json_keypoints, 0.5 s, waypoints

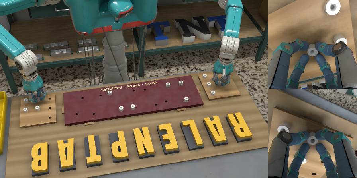R 393 -436 41, -1 -1 -100, 46 89 -1, 20, tips 0 -16 123, 16 0 124, 0 17 124, -16 0 123. L 521 375 42, -2 1 -100, 30 -95 -1, 20, tips 0 16 123, 17 0 124, 0 -17 124, -17 0 124. Base. Camera 1440 -298 1115, -66 19 -73, 28 96 0
{"right": {"points": [394.1, -435.7, 160.9, 383.4, -454.1, 41.1, 401.8, -418.6, 40.7], "thumb": [0.0, -15.9, 123.1], "index": [15.9, 0.0, 123.7], "middle": [0.0, 17.5, 123.7], "ring": [-16.4, 0.0, 123.4]}, "left": {"points": [523.4, 374.1, 162.1, 527.4, 356.2, 41.9, 515.5, 393.9, 42.4], "thumb": [0.0, 15.8, 123.2], "index": [17.3, 0.0, 123.7], "middle": [0.0, -17.2, 123.6], "ring": [-16.8, 0.0, 123.6]}, "base": [0.0, 0.0, 0.000]}

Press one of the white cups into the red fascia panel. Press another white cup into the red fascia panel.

{"right": {"points": [392.8, -435.5, 155.2, 386.6, -445.1, 35.4, 395.9, -427.3, 35.1], "thumb": [0.0, 1.0, 114.8], "index": [-8.3, 0.0, 109.0], "middle": [0.0, -6.7, 109.8], "ring": [7.4, 0.0, 109.6]}, "left": {"points": [521.9, 374.4, 156.6, 523.4, 365.9, 36.5, 517.4, 384.9, 36.7], "thumb": [0.0, -1.1, 115.4], "index": [-5.8, 0.0, 110.7], "middle": [0.0, 6.1, 110.8], "ring": [6.1, 0.0, 110.8]}}
